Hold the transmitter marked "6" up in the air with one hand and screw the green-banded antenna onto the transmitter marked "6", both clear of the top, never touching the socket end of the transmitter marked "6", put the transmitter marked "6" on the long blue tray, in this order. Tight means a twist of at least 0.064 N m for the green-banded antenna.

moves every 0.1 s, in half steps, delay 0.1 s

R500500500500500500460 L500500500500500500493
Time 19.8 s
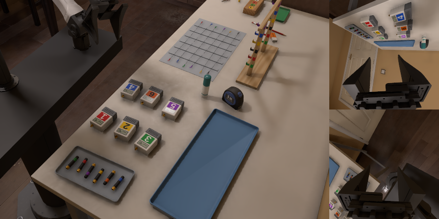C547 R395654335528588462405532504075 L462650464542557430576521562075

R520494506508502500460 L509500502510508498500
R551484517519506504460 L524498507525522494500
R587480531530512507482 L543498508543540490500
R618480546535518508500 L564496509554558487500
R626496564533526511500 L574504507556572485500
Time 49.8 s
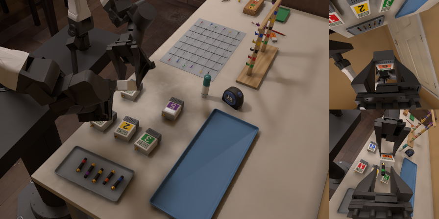C547 R470640408542559569590462478036 L481657419484528405592469476049

R488518501422392381500
R489520496419390377500
R492520494418390373500
R492512494416390370500
R492506494415388368500
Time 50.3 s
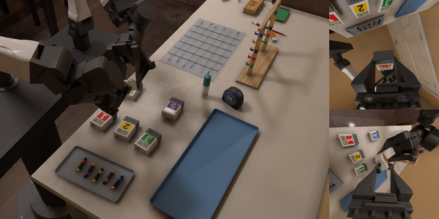C547 R470639408543558569540419543036 L481657419485528405592469476049

R494512493415388368500
R498512490415388368500
R501508487415388366500
R501498487416390364500
R503494487416390364500
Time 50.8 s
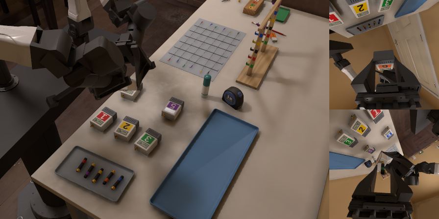C547 R470642409542559570451450571036 L481657419485528405592469476049

R507494488416390364500
R516492488418390363500
R520490489418390363490
R520486491421394367500
R519480493427398374500
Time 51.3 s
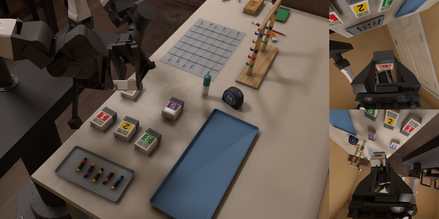C547 R468643408541559569409528530036 L481657419485528405592469476049

R518476498435408384500
R517472502445420398500
R513472503461440421500
hold
hold
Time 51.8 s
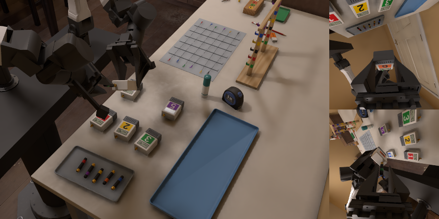C547 R469643406541560569440574471026 L481657419485528405592469476049

hold
hold
hold
hold
hold
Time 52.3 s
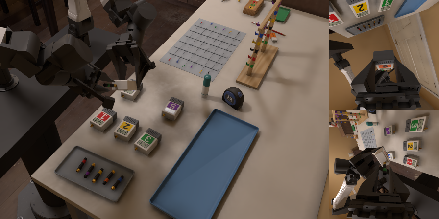C547 R470642407542559569452579461026 L481657419485528405592469476049

R498490499503500495492
R495494497503500497482
hold
R496492499506504501497
R498494500516522523500
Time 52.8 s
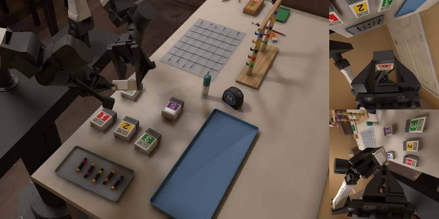C547 R470642407542559569452579461009 L481657419485528405592469476049

R499498502530544550500
R500496500546566580500
R501496498559586601500
R501494498569598615500
R496494501574604620500
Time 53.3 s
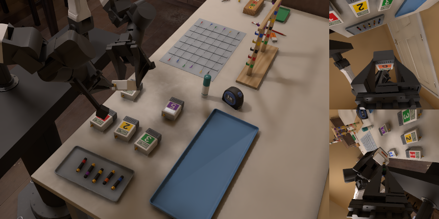C547 R470642407541560569427567485008 L481656418485527405592469476049

R495494503577608624500
R495494505579610625500
R495492505580610627500
R497490507580610629500
R503488505582610627500
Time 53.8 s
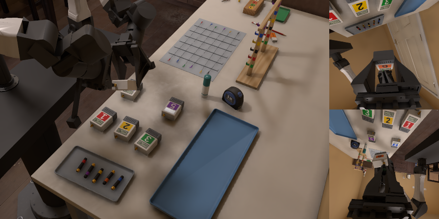C547 R470642407541560569413502550008 L481656418485527405592469476049

R508486506581610625500
R506494507582610627500
R502502508581610631500
R500496508582610629500
R499490506583610626500
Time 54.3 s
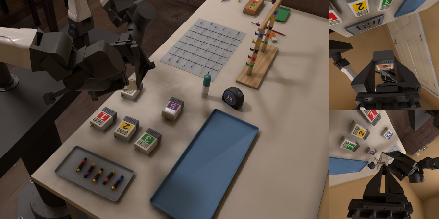C547 R469642407542559569479433571008 L481656418485527405592469476049

R499486506583608626500
R503482503582608627500
R505480503579606623500
R505480503576602620500
R505484505569594609500
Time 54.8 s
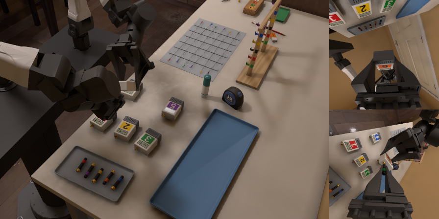C547 R469643407542559569564427523008 L481657419484529406592471476049

R508488506560584595500
R507490504543564570500
hold
R507490503516524525500
R507490503509514510512
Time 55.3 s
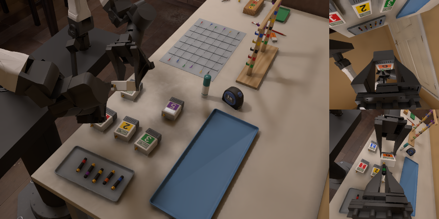C547 R469642408541560569591471470008 L480657419484529406592471475049

hold
hold
hold
R499494504497498495516
R500492502486478475500
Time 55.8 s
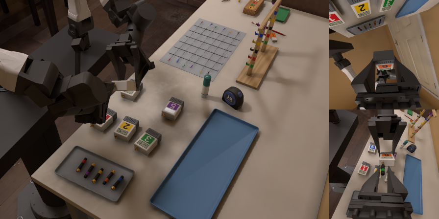C547 R470642408542559569591477464020 L481657419484528405592470476049

R500492502471456449500
R501492504454430420500
R501498504439410399500
R493508504428398388500
R488516501422392381500
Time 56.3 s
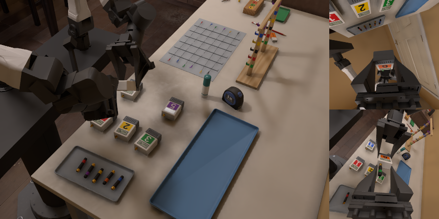C547 R471639408543558569586450489036 L481657419484528405592470476049

R489518496419390375500
R492520494418388373500
R492512494418388370500
R494508493415388368500
R498512490415390368500
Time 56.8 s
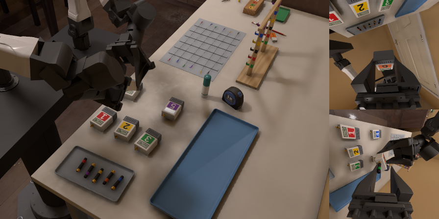C547 R470639409542558570523419554036 L481657418484528405592469476049

R502516489415390368500
R501510487417390366500
R503498485416388364500
R503494485418388363500
R509490487418388361500
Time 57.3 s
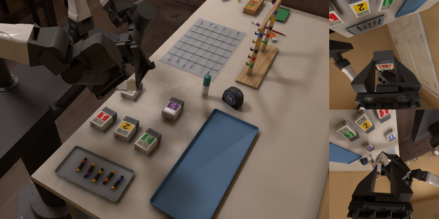C547 R469642409541559570436464568036 L481657418484528405592469476049

R514492489418388361500
R517490492418390363490
R519486493423394366500
R521482495429400373500
R520478497437408383500
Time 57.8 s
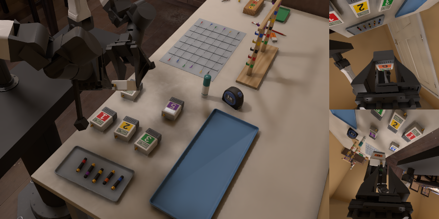C547 R468644407540560569411542515026 L481657418484528405592469476049

R516474500447420398500
R513474503461440421500
hold
hold
hold
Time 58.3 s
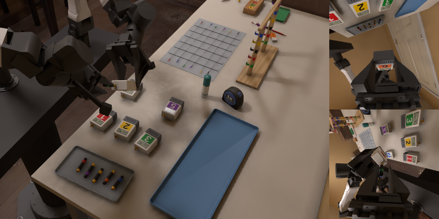C547 R469644407540560569445576466026 L481657418484528405592469476049

hold
hold
R498486499
hold
R497486497501498494492
